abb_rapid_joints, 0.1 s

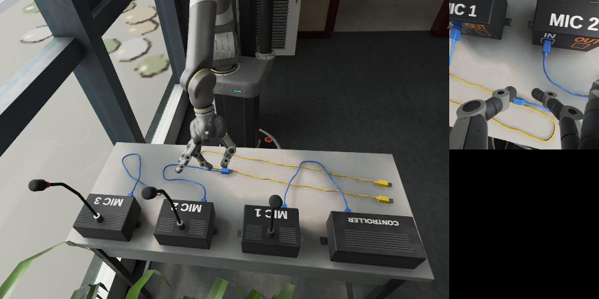R joints -25 12 -16 127 21 29 52, 540 131 102, 29 20 -94, 31 -94 -10, 27, tips 0 -26 176, 30 121 160, 0 24 178, -30 123 159. Torso joints 655. Base. Camera 1075 400 831, -61 -27 -74, -32 95 -8
MoveAbsJ [-25.4,12.3,-15.7,126.9,20.8,28.7,52.0], vmax, fine, tool0;
g_MoveTo 26.6;
Set_thumb [0.0,-25.9,175.5];
Set_index [30.3,121.3,160.1];
Set_middle [0.0,24.0,178.1];
Set_ring [-30.3,122.8,158.6];
Set_torso [654.8];
Set_base [0.0,0.0,0.0];

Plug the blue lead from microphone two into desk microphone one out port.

MoveAbsJ [-20.0,9.3,-11.0,129.8,23.8,37.9,34.2], vmax, fine, tool0;
g_MoveTo 27.1;
Set_thumb [0.0,-26.4,175.7];
Set_index [30.3,124.4,156.9];
Set_middle [0.0,24.1,178.2];
Set_ring [-30.3,124.3,157.8];
